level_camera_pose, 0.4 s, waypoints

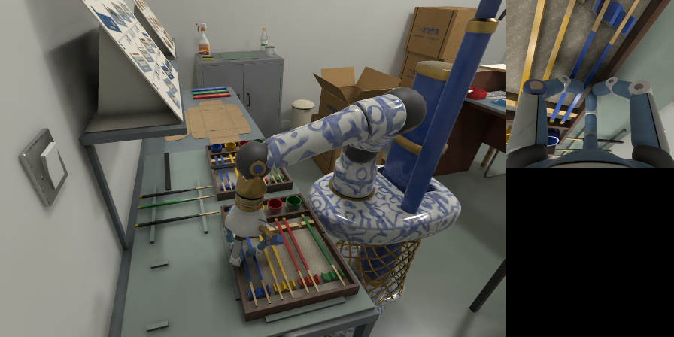R -28 526 436, -12 99 -10, -96 -14 -23, 13, tips 0 -18 132, 11 7 131, -9 8 132. Base. Camera 569, 0 54 84, 100 0 0
R493632359488599490404486477013t500500500i500500500m500500500 B500500500

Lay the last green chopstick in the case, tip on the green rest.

R483628373478597493422478441014t500503500i502500501m496500500
